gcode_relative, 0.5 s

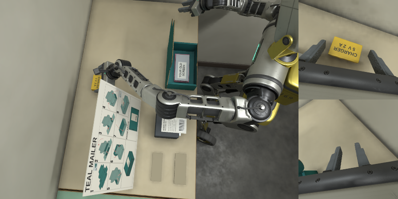R 479 -210 139, 75 -4 -66, -5 -100 0, 32. L 700 306 45, 61 32 -73, 46 -89 0, 104. Base. Camera 314 527 1011, 11 -25 -96, -90 -45 1

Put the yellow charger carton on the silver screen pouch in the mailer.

T2 G91 G1 X6.3 Y3.2 Z-21.1 A0.2 B-0.3 C-1.0 S104.2
